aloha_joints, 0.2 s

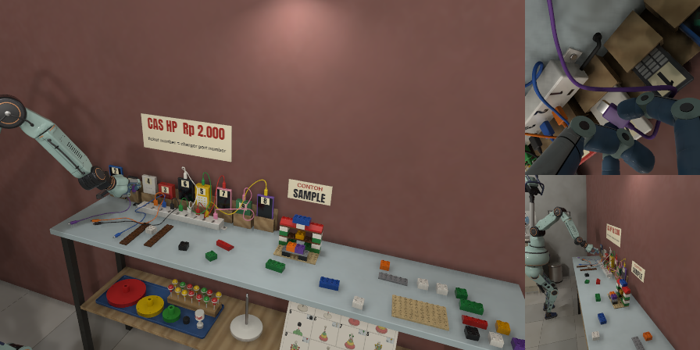R joints 48 43 100 122 37 -157, 523 -441 97, 80 -21 -56, 58 10 81, 24, tips 0 27 99, 14 6 132, -16 7 134. Torso joints 282. Base. Camera -873 -1182 829, 91 12 -39, 14 -99 4
[0.838, 0.750, 1.746, 2.136, 0.640, -2.744, 0.17, 0.000, 0.027, 0.099, 0.014, 0.006, 0.132, -0.016, 0.007, 0.134, 0.282, 0.000, 0.000, 0.000]

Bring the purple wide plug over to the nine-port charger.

[0.838, 0.757, 1.740, 2.149, 0.643, -2.756, 0.07, 0.000, 0.027, 0.099, 0.010, 0.006, 0.129, -0.012, 0.007, 0.132, 0.282, 0.000, 0.000, 0.000]
